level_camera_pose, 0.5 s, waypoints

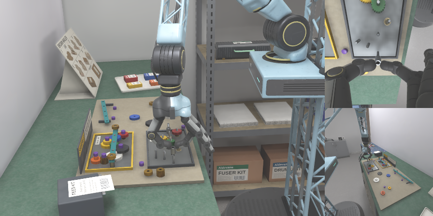R 16 565 1083, 2 100 -1, 100 -2 1, 7, tips 0 -18 158, 30 109 169, 0 13 160, -30 109 169. Base. Camera 639, -1 37 93, 100 3 0
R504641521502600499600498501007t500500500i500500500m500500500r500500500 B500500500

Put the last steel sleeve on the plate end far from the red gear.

R504648521502600499600498501000t500503498m500496498
